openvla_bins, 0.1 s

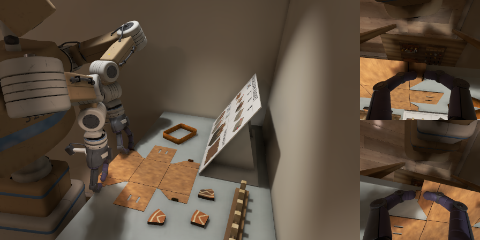R -237 196 736, -5 88 47, 5 -47 88, 14, tips 0 -17 130, 0 14 130. L -190 118 909, 24 92 30, 14 -34 93, 13, tips 0 16 130, 0 -14 130. Base. Camera 495, 6 -91 -41

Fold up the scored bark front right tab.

128 128 128 126 128 128 27 128 128 128 128 127 128 128 128 128 127 128 128 28 128 128 128 128 127 128 128 128 128
